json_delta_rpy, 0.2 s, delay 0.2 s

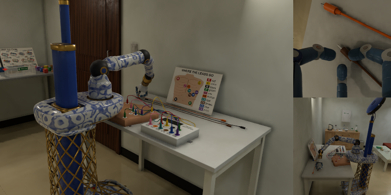R 642 271 23, 8 57 -82, -12 -81 -57, 23, tips 0 -20 132, 17 10 133, -17 10 132. Base. Camera -810 -1226 614, 69 67 -28, 70 -71 3

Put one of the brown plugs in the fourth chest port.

{"arm": {"position": {"x": 0.1, "y": -0.1, "z": -5.9}, "rotation": {"roll": -0.5, "pitch": -0.3, "yaw": -0.5}, "grip": 0.16}}
